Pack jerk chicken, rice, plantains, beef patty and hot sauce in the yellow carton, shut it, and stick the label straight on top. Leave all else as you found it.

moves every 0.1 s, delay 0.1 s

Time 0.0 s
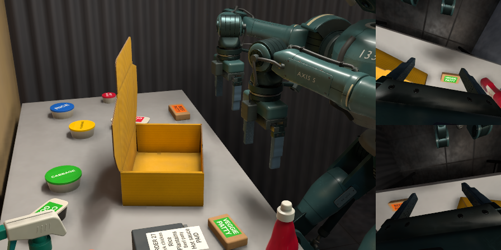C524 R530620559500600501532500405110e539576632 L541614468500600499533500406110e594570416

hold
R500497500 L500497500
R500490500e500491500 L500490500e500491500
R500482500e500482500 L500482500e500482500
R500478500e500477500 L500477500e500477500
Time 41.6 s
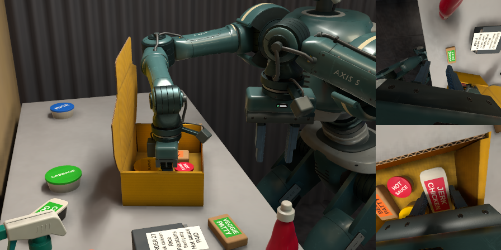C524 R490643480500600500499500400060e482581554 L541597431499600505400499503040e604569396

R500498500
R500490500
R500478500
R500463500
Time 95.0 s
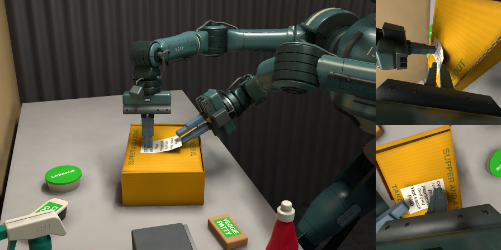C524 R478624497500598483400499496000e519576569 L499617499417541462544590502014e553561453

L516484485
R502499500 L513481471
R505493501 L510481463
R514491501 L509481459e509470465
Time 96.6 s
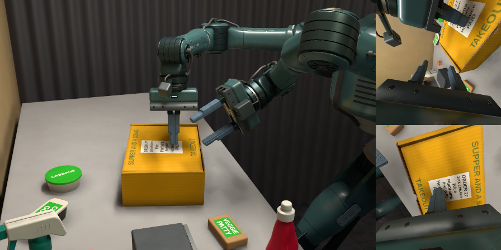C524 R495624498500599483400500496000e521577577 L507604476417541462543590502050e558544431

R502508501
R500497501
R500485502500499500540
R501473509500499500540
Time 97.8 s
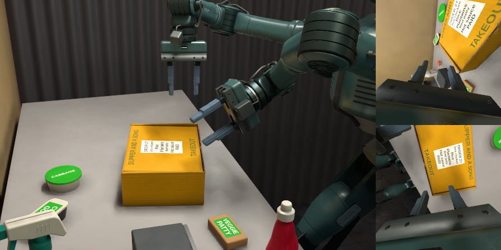C524 R500598523500598483400500496050e530567596 L507604476417541462543590502050e558544431

hold
R500500500
hold
R500500500
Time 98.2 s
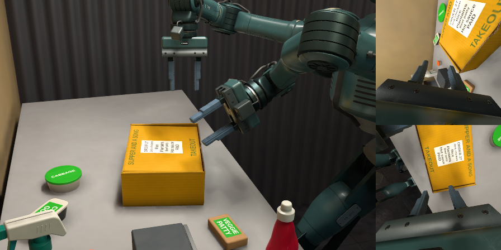C524 R500598523501599483400500496050e530567597 L507604476417541462543590502050e558544431

hold
hold
hold
hold
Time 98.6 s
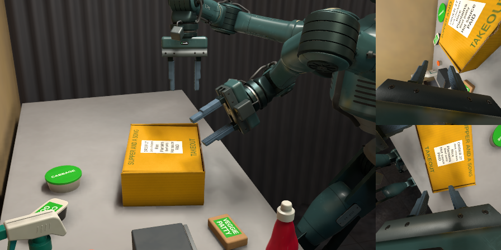C524 R500598523501599483400500496050e530567597 L507604476417541462543590502050e558544431

done
